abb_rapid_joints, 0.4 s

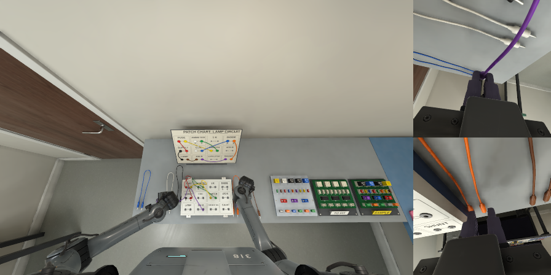R joints -17 -2 -11 76 45 -96 -30, 133 -206 50, -57 5 -82, -9 -100 0, 20. L joints -8 38 -62 98 15 -92 -31, 156 291 93, -8 54 -84, -99 -15 0, 10. Torso joints 729. Base. Head 0 69. Camera 216 0 1016, 36 0 -93, 0 -100 0
T_ROB_R: MoveAbsJ [-16.8,-2.2,-10.9,76.5,45.4,-96.2,-29.8], vmax, fine, tool0;
T_ROB_R: g_MoveTo 20.2;
T_ROB_L: MoveAbsJ [-8.4,38.1,-61.9,98.0,14.9,-91.8,-31.1], vmax, fine, tool0;
T_ROB_L: g_MoveTo 10.1;
Set_torso [728.8];
Set_base [0.0,0.0,0.0];
Set_head [-0.1,68.8];

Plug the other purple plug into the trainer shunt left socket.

T_ROB_L: MoveAbsJ [-26.1,35.9,-41.6,115.2,18.3,-88.7,-38.1], vmax, fine, tool0;
T_ROB_L: g_MoveTo 0.1;
